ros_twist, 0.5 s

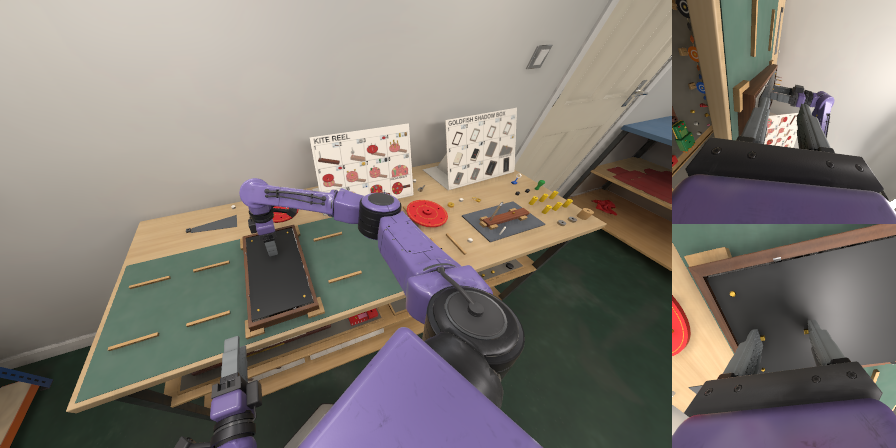R 611 -227 43, -2 2 -100, -92 40 3, 65. L 367 0 90, 90 -42 -8, 7 -3 100, 40. Base. Head -43 45. Camera 109 -56 623, 52 -48 -71, -68 -73 0

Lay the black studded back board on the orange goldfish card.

right_twist: {linear: {x: -0.002, y: 0.001, z: -0.003}, angular: {x: -0.01, y: -0.04, z: 0.01}}
right_gripper: {position: 0.050}
left_twist: {linear: {x: 0.000, y: 0.000, z: 0.000}, angular: {x: 0.00, y: 0.00, z: 0.00}}
left_gripper: {position: 0.040}
cmd_vel: {linear: {x: 0.000, y: 0.000}, angular: {z: 0.000}}
head: {pan: 0.00, tilt: 0.00}
